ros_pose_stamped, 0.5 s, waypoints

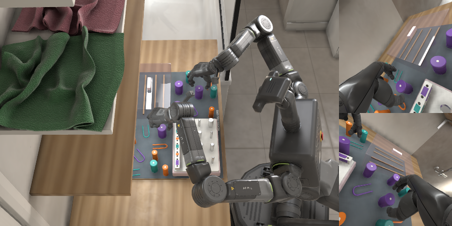R 515 -173 946, 0 0 -100, 99 -11 0, 49, tips 15 15 124, 24 79 126, 6 79 125, -10 40 66, -21 39 60. L 627 65 946, 0 0 -100, -96 28 0, 62, tips 15 -13 125, 23 -102 126, 6 -79 125, -10 -40 66, -21 -39 60. Base. Camera 345 879 2328, 16 -53 -83, -97 -24 -3
right_pose: {position: {x: 0.5152, y: -0.1728, z: 0.9461}, orientation: {x: -0.747, y: -0.665, z: 0.001, w: 0.000}}
right_gripper: {position: 0.0493}
right_thumb: {thumb_x: 0.0151, thumb_y: 0.0147, thumb_z: 0.1243}
right_index: {index_x: 0.0237, index_y: 0.0787, index_z: 0.1256}
right_middle: {middle_x: 0.0063, middle_y: 0.0794, middle_z: 0.1253}
right_ring: {ring_x: -0.0096, ring_y: 0.0400, ring_z: 0.0660}
right_little: {little_x: -0.0210, little_y: 0.0388, little_z: 0.0597}
left_pose: {position: {x: 0.6269, y: 0.0651, z: 0.9461}, orientation: {x: -0.600, y: 0.800, z: 0.000, w: 0.002}}
left_gripper: {position: 0.0620}
left_thumb: {thumb_x: 0.0150, thumb_y: -0.0131, thumb_z: 0.1246}
left_index: {index_x: 0.0235, index_y: -0.1015, index_z: 0.1256}
left_middle: {middle_x: 0.0060, middle_y: -0.0787, middle_z: 0.1253}
left_ring: {ring_x: -0.0099, ring_y: -0.0402, ring_z: 0.0661}
left_little: {little_x: -0.0211, little_y: -0.0392, little_z: 0.0597}
base: {forward: 0.0000, left: 0.0000, turn_left: 0.000}

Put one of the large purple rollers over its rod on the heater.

right_pose: {position: {x: 0.5151, y: -0.1719, z: 0.9472}, orientation: {x: -0.747, y: -0.665, z: 0.002, w: 0.000}}
right_gripper: {position: 0.0496}
right_thumb: {thumb_x: 0.0154, thumb_y: 0.0148, thumb_z: 0.1243}
right_index: {index_x: 0.0237, index_y: 0.0781, index_z: 0.1256}
right_middle: {middle_x: 0.0063, middle_y: 0.0787, middle_z: 0.1253}
right_ring: {ring_x: -0.0096, ring_y: 0.0396, ring_z: 0.0658}
right_little: {little_x: -0.0206, little_y: 0.0389, little_z: 0.0599}
left_pose: {position: {x: 0.6270, y: 0.0653, z: 0.9461}, orientation: {x: -0.600, y: 0.800, z: 0.000, w: 0.002}}
left_gripper: {position: 0.0515}
left_thumb: {thumb_x: 0.0150, thumb_y: -0.0143, thumb_z: 0.1246}
left_index: {index_x: 0.0236, index_y: -0.0830, index_z: 0.1257}
left_middle: {middle_x: 0.0059, middle_y: -0.0798, middle_z: 0.1253}
left_ring: {ring_x: -0.0099, ring_y: -0.0401, ring_z: 0.0664}
left_little: {little_x: -0.0216, little_y: -0.0389, little_z: 0.0602}
base: {forward: -0.0001, left: 0.0000, turn_left: 0.000}
